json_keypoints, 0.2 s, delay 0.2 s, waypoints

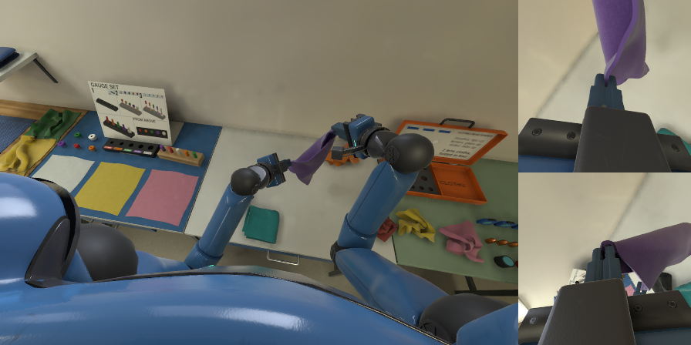R 537 -143 1257, 76 36 -53, -32 -50 -80, 4. L 494 -14 1109, 71 -47 -52, -70 -46 -55, 3. Base. Head 10 58. Camera 98 12 1668, 52 9 -85, 17 -98 0
{"right": {"points": [445.4, -186.9, 1321.7, 541.0, -137.4, 1267.1, 533.2, -149.5, 1247.8]}, "left": {"points": [408.0, 41.8, 1171.8, 485.6, -19.6, 1103.0, 501.6, -9.1, 1115.5]}, "base": [0.0, 0.0, 0.000], "head": [0.174, 1.013]}

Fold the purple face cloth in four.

{"right": {"points": [433.4, -205.8, 1295.7, 523.9, -153.7, 1235.7, 514.3, -159.7, 1219.3]}, "left": {"points": [407.1, 63.8, 1183.4, 481.0, 6.6, 1107.2, 497.6, 13.9, 1121.3]}, "base": [0.2, 0.1, 0.000], "head": [0.176, 1.013]}
